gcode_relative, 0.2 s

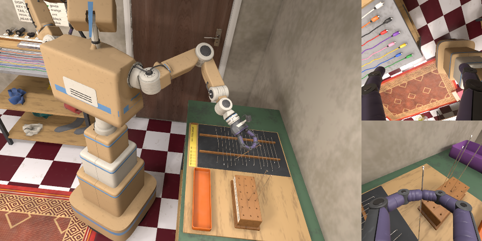R 88 -794 219, -33 -85 -42, -94 33 6, 0, tips 0 -6 129, 0 6 130. L 349 468 245, 0 0 -100, -1 -100 0, 126, tips 0 75 146, 0 -74 147. Base. Camera -744 -770 1030, 68 28 -68, 46 -88 9

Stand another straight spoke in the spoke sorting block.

T1 G91 G1 X-24.3 Y-21.6 Z8.9 A-11.0 B2.9 C-6.9 S0.5
